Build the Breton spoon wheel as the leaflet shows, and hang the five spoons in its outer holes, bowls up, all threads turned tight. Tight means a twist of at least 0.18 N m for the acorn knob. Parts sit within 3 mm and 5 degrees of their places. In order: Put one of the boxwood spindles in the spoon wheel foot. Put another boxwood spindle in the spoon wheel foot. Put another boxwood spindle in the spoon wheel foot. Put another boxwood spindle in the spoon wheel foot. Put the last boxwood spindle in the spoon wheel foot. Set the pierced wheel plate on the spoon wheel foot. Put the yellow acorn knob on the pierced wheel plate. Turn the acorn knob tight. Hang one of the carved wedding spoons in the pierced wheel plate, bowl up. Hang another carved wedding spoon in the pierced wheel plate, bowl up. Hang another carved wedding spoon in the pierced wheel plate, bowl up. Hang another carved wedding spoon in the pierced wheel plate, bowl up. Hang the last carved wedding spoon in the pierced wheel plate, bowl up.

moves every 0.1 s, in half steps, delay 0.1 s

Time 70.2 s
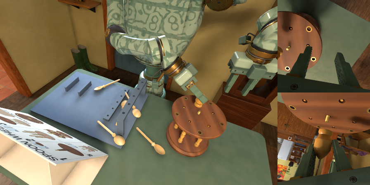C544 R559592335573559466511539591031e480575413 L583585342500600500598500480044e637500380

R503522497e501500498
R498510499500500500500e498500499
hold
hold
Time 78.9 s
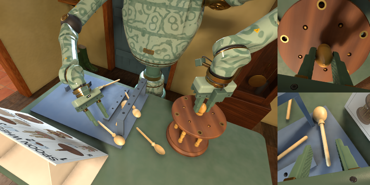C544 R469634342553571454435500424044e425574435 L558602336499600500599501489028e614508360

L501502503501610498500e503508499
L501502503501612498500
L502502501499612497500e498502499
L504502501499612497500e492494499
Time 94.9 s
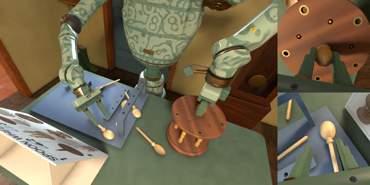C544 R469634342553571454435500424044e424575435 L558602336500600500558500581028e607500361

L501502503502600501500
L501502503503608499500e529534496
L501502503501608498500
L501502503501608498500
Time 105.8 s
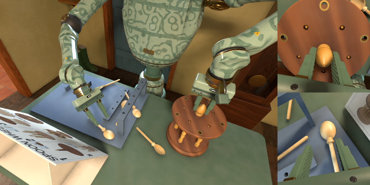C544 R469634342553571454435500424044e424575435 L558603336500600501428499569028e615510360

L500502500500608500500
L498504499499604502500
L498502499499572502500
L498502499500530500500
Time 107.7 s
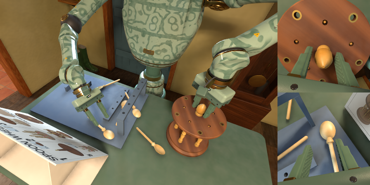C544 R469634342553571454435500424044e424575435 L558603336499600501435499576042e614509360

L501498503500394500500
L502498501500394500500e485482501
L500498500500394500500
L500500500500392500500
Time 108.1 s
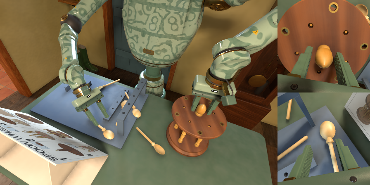C544 R469634342553571454435500424044e424575435 L558603336499600501400499499042e610504360

L500498500500392500500e480482501
L499498502500392500500e493492502
L501500503500392500500e500500500
L502500501500392500500e504504500
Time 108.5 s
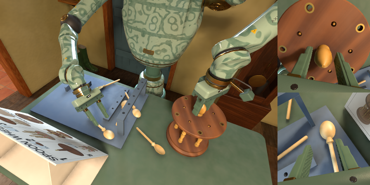C544 R469634342553571454435500424044e424575435 L558603336499600501424499435042e608502361

L502498501500392500500e502500501
L499498502500392500500e500500500
L499498502500392500500e498498499
L499500502502392501500e500500500
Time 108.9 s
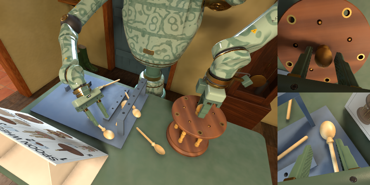C544 R469634342553571454435500424044e424575435 L558603336499600500492500400042e608502361

L502500501502392501500e502500501
L502500501500392500500e500500500
L500498500500392500500e497494501
L499500502500394500500e500500500
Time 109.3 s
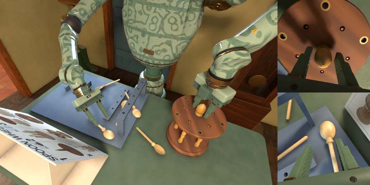C544 R469634342553571454435500424044e424575435 L558603336499600500564501423042e608501361

L499500502500392500500e504504500
L501500503500392500500e504504500
L502498501499392502500e502500501
L500498500499392502500e500500500
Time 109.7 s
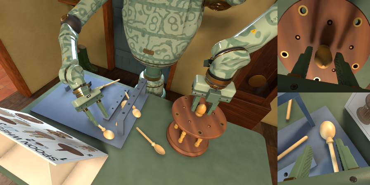C544 R469634342553571454435500424044e424575435 L558603336499600500600501502042e608502361

L499498502500394500500e500500500
L499500502500392500500e498500499
L499500502500390500500e504504500
L502498501500402500500
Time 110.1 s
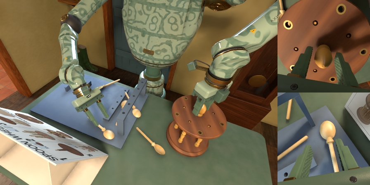C544 R469634342553571454435500424044e424575435 L558603336500600500570500572042e608502361

L502500501500440500500
L500498500499480502500
hold
L500500500500500500500
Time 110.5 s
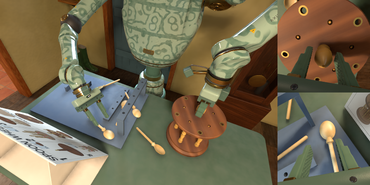C544 R469634342553571454435500424044e424575435 L558603336499600500556500583042e607501361

L499500502
hold
L499498502500500500460
L502500501500500500460
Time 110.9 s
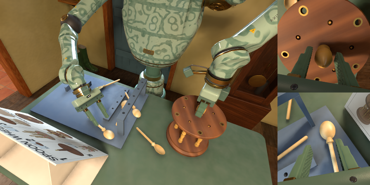C544 R469634342553571454435500424044e424575435 L558603336500600500556500583029e607501361

L502500501500500500463
hold
L502500501500510500500
L502500501500548500500
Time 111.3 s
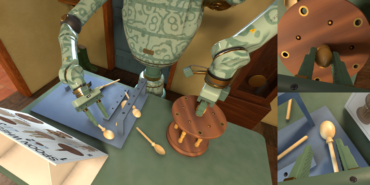C544 R469634342553571454435500424044e424575435 L558603336500600500558500581028e607501361

L501500503500586500500
L501500503500602500500e529530498
L501502503500606500500
L501502503500608500500
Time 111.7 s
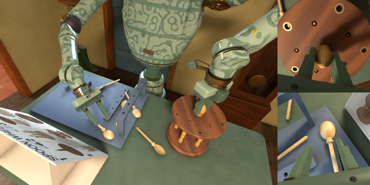C544 R469634342553571454435500424044e424575435 L558603336499600500597501526028e612506360

L501502503500606500500e524532499
L501502503501606498500e513520499
L501502503501606498500e503508499
L501502503501606498500e498498499
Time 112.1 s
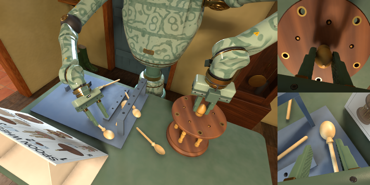C544 R469634342553571454435500424044e424575435 L558603336499600500587501451028e615510360

L501502503501608498500
L501502503501608498500e496498499
L501502503501606498500
L501502503501606498500e492494499
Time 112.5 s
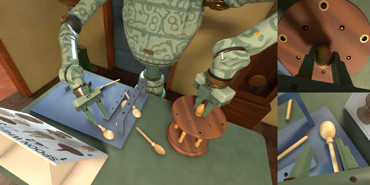C544 R469635342553571454435500424044e424575435 L558603336499600501518501402028e616511360

L501502503500606500500e494492500
L501502503500606500500e496498499
L501504503500600500500
L501506503500576500500e496500499
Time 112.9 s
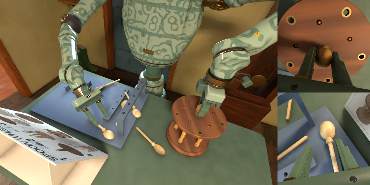C544 R469634342553571454435500424044e424575435 L558603336499600501448500415028e615510360

L501508503500550500500
L501512503500538500500
L501514503500536500500
L501516503500536500500
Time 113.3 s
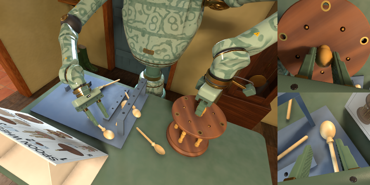C544 R469634342553571454435500424044e424575435 L558603336499600501428500431028e615510360

L501516503500534500500e491500496
L501516503501534498500e484492496
L501516503501536498500
L501516503500536500500
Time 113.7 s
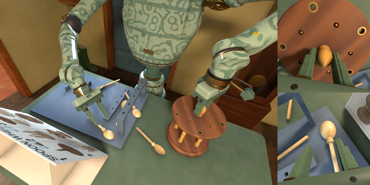C544 R469634342553571454435500424044e424575435 L558603336500600500413500451028e614509360

L501516503500536500500
L503516503502536501500
L501516503503536499500e497504497
L501516503503526499500e491498496
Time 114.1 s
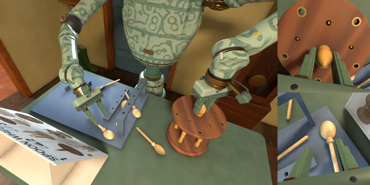C544 R469634342553571454435500424044e424575435 L558603336499600500403500475029e615510360

L501514503500518500500e493500497
L501514503500512500500e497504497
L501512503500512500500e497504497
L501512503502512501500
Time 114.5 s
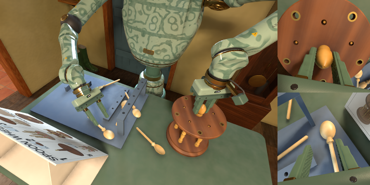C544 R469634342553571454435500424044e424575435 L558604336500600500401500486028e614509360

L501512503502514501500
L502512501503522499500
L502510501501528498500
L502510501500520500500
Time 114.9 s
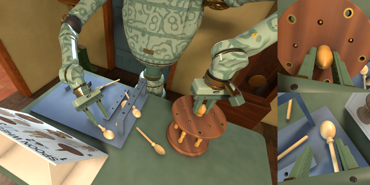C544 R469634342553571454435500424044e424575435 L558604336500600500400500501028e614510360

hold
hold
R493502502500498500486
R484504507
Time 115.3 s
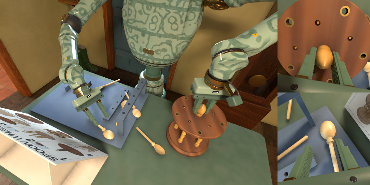C544 R469634342553571454435500424030e424575435 L558604336499600500400499504028e615510360

R472506513
R463510513500498500500
R474520505
R491528496502498501500
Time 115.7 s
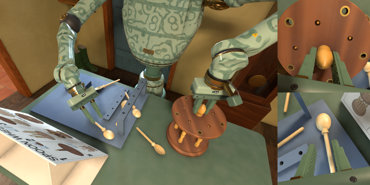C544 R462637345554571455436500423030e423575438 L558604336499600500400499504028e615511360

R506528490
R511522489500498500500
R507512494
hold
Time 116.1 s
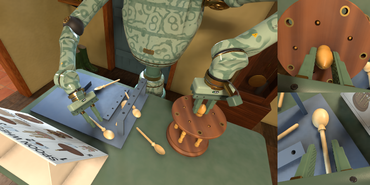C544 R464641343555571456437500422030e427577435 L558604336499600500400499505028e615510360

R501500498
hold
L500500500500500500500
hold
hold
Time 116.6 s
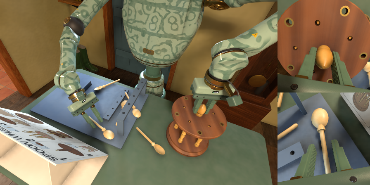C544 R464642343555571456437500422030e427577435 L558604336499600500400499505028e615510360

hold
R500500500500500500470 L500500500500500500514
hold
hold
hold
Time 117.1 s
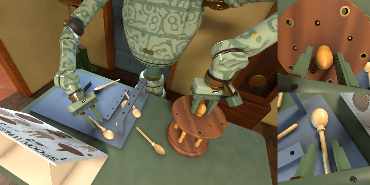C544 R464642343555571456437500422030e427577435 L558604336499600500400499505042e615510360

hold
hold
R499498502
R499484502 L502492501
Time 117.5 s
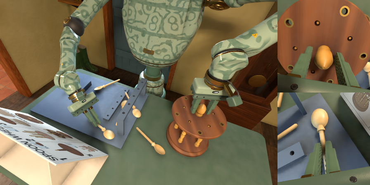C544 R464642343555571456437500422008e427577435 L558604336499600500400499505042e615510360

R500468500 L501482503
R497440492500504496500 L499460504499498502500
R495416485501510487500 L494436504500498506500
R501398481499512480500 L484418507496496516500
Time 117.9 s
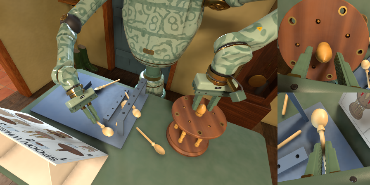C544 R463627340556568453433504425008e422573436 L557594336496600499400496504042e617507362

R510394485499510476500 L477412510494494526500
R527394496497504469500 L470408512492494531500
R546400507497500464500 L463410511491494535500
R558402516497496463500 L456414513490494537500e546510531
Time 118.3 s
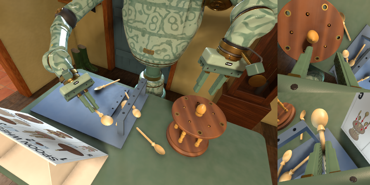C544 R468608340566556450433515427008e418569438 L552577338477597493403477501042e628504370

R565404521498494461500 L451420511492494538500
R570408523497492463500 L447426509491494535500
R575408523497490464500 L441430509491494535500
R577410523498488467500 L439434508490494537500
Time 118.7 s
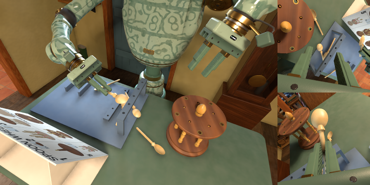C544 R482588344581536453443530424008e418571440 L541561340453587485412453499042e633505374

R580410527500486468500 L436440509490494537500
R580412527501486470500 L431458512488494536500
R578418526500486472500 L424478518488494536500
R559436519500490478500 L434494520491498529500e481504482
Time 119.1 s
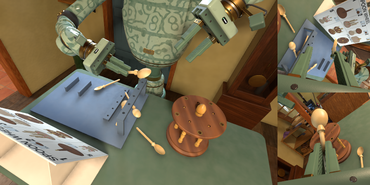C544 R499570350591517462458541419008e422573437 L526552343434571476427432500042e632504374

R538458513499494485500 L453502516494500521500
R520476508499496491500 L473504509
R507492503 L490502505498500506500
hold
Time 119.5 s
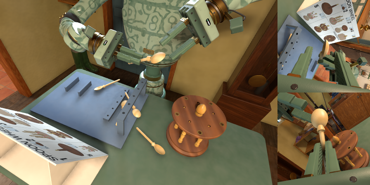C544 R504565351593511465464544418008e424574435 L519552345427563474434425501042e630504371

hold
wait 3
R501500503
hold
hold
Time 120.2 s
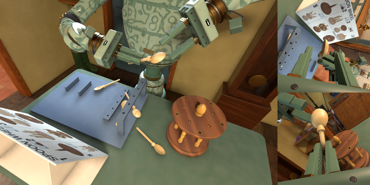C544 R504565351593511465464544418008e424574435 L519552345427563474434425502042e630505371

hold
L489506500502498494492
L477514498505496491500
R497500501 L466522493505496493500
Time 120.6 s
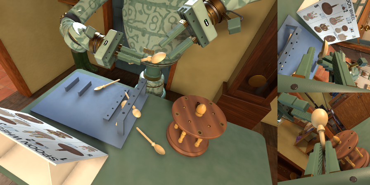C544 R504565351593511465464544418008e424574435 L517554345429566474432427499034e626502370

L465526491501498496500
R500500500 L475522492501500498500
L484516496
L493508497
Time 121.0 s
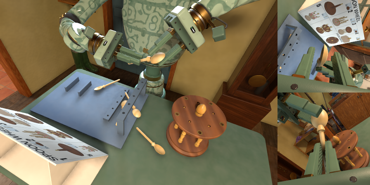C544 R504565351593511465464544418008e424574435 L511559343431567474431428498034e619501365

hold
hold
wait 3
L501498503
hold
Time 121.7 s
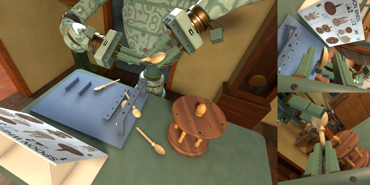C544 R504565351593511465464544418008e424574435 L511559343431567474431428498034e618501365

hold
hold
L500498500500500500466
hold
hold
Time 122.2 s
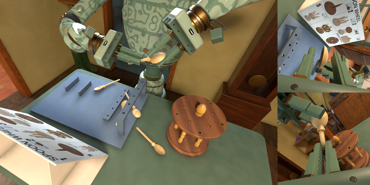C544 R504565351593511465464544418008e424574435 L511559343431567474431428498008e618501365

hold
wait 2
R499498502500500500523
hold
hold
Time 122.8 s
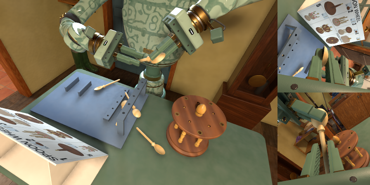C544 R504565351593511465464544418031e424574435 L511559343431567474431428498008e618501365

R502500501
R495500502
R482498508
R464496514502502501500 L507496503498500499500
R449498521503504503500 L518488503497500497500
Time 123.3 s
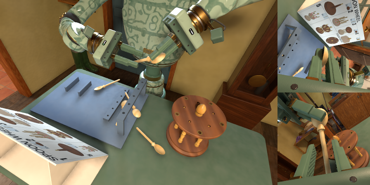C544 R500565353593511464463544418031e421573438 L512559343431567474431428498008e619501366

R451508522509508505500 L530484499494502493500
R465520519517514511500 L540486490489502489500
R480532514525518514500 L548492482484504485500e531504519
R487538510528520517500 L554496476481506484500
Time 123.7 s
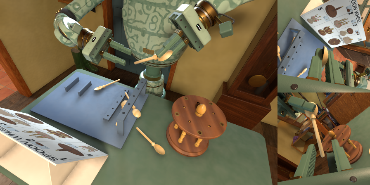C544 R493567356589520459455549425031e414569444 L518556342434569471427432503008e625500370

R489546511528522517500 L556496472479506481500
R489550513528522517500 L556498472479506481500
R486558514529522518500 L555500474479506481500
R487568512529522518500 L556502472479506481500
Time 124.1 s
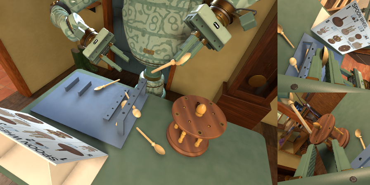C544 R490578358578539452438556444031e409563446 L530556336442572463419443517008e632503374

R489580513529522518500 L556500472479508483500e533524519
R488590515529522518500 L556502472479508483500e534532518
R485596518530522516500 L556502472479508483500
R485598518530522516500 L555502474479508481500
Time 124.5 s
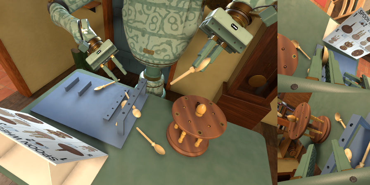C544 R487598361563561451423556471031e409563446 L543556329449573454414459531008e639508378

R485600516529522518500 L554506476479508481500
R489594513529522518500 L556508477477508482500
R492584510529522518500 L561514481477508482500
R495572507529522518500 L563522486479508483500
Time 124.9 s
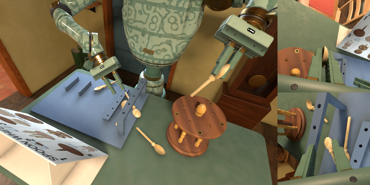C544 R485616363549575456415551492031e413567443 L553558325454571446412474541008e646517383

R496562505529522518500 L563532492481510484500
R497554503529520518500 L563538497480510486500
R497542501525516514500 L559542497480508486500
R499528502517512511500 L552542499484508487500
